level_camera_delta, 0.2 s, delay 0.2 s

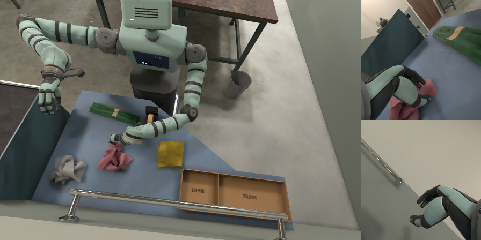R -374 534 272, 7 65 -76, 6 -76 -64, 29, tips 12 19 104, 18 61 105, 3 61 105. L -223 845 264, -4 100 1, 100 4 -8, 26, tips 12 -20 104, 18 -59 105, 3 -59 105. Base. Camera 875, 10 90 43, 99 -11 0

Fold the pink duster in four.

R500500500500500500499t500500500i500500500m500499500 L499514500500500500501t500500500i500500500m500500500 B500500500
